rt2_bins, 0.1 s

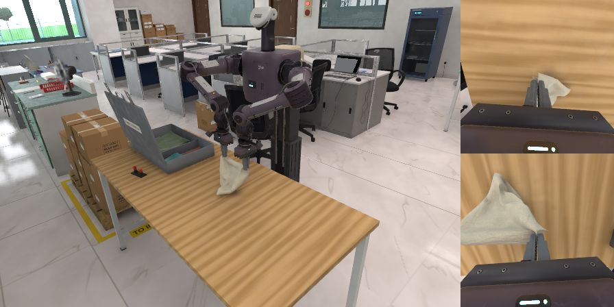R 361 -31 954, 1 1 -100, 1 -100 -1, 2. L 371 155 950, 0 0 -100, 100 1 0, 2. Base. Camera 1232 1124 1674, -56 -70 -44, -77 64 -5

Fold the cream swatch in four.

0 135 126 136 128 128 128 255 134 126 136 128 128 128 255 128 128 128
